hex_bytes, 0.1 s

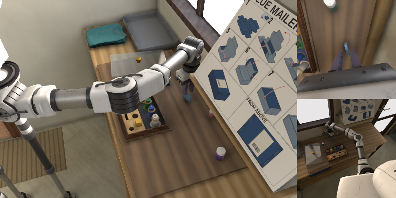R 147 803 844, 0 100 2, 82 -1 57, 24. Base. Camera 877, -2 71 70, 100 3 0

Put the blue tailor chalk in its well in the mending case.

806806835800800800C72800800800
